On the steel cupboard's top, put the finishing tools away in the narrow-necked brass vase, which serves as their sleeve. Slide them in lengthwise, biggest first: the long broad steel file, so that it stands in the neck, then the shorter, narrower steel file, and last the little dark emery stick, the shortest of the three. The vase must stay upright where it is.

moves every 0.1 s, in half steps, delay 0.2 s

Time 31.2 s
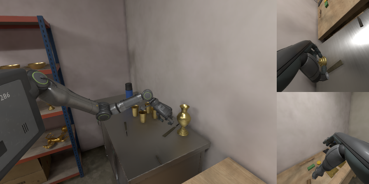C520 R521538242557566549581467451114t518487647i525624648m505625649r485625645l467623622e413534166 L542642457522595523428500570021t520471628i520417630m508449588r488452578l474453571e433609457

L507564503489502510500
L505540503
L502518501496502503500
hold
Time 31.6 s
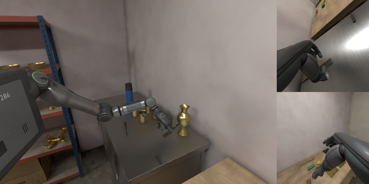C520 R521538242557566549580467451114t518487647i525624648m505625649r485625645l467623622e413534166 L543657457515598515430500571021t520471628i520417630m508449588r488452578l474453571e437607455

L497500501
hold
R496498500
hold
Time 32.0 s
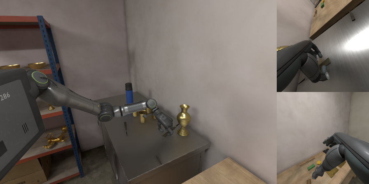C520 R521538242557566549581467451114t518487647i525624648m505625649r485625645l467623622e413534166 L543659457514598514431500572021t520471628i520417630m508449588r488452578l474453571e438607454

L499502502
L501506503
L501510503
L501512503
L501512503
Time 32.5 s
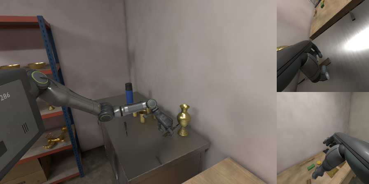C520 R521538242557566549581467451114t518487647i525624648m505625649r485625645l467623622e413534166 L543659457514598514431500572021t520471628i520417630m508449588r488452578l474453571e438607454

L499512502
L499512502
L497512501
L497512501
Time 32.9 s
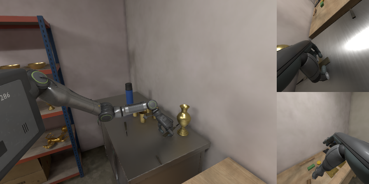C520 R521538242557566549581467451114t518487647i525624648m505625649r485625645l467623622e413534166 L544662457514598514431500572021t520471628i520417630m508449588r488452578l474453571e439607453

L497512501
L497512501
L497498501
hold
